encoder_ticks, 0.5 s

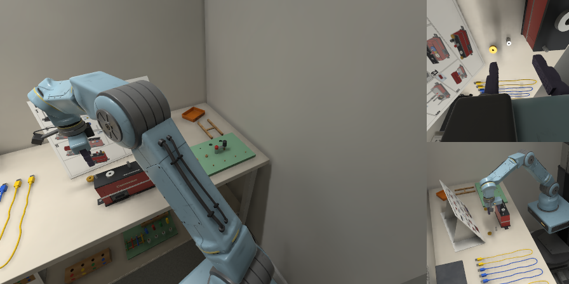R joints -12 32 8 73 -30 88 87, 609 166 144, 1 1 -100, -100 5 -1, 54. Torso joints 352. Base. Camera 5 130 550, 59 -50 -64, -64 -76 0
1909,2417,2136,2882,1708,3050,3038,54,352,0,0,2048

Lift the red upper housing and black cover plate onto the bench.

1983,2276,2141,3140,1773,2905,3114,66,352,0,0,2048
